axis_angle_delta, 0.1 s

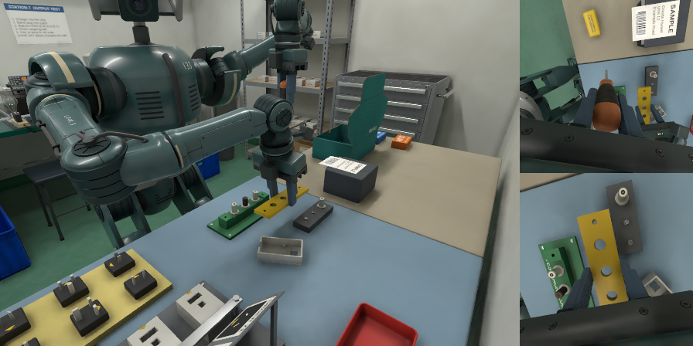R 443 55 80, -2 22 -98, 100 1 -1, 41. L 326 219 266, 0 -1 -100, 94 -34 0, 29. Base. Camera 775 -405 413, -59 68 -43, 76 65 -1

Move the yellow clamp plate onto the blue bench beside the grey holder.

right position: 4.2 1.6 -0.1; rotation: 0.33 -0.94 -0.09 0.5; gripper: 3.2
left position: 0.0 0.0 0.0; gripper: 0.0
base: 0.0 0.0 0.0
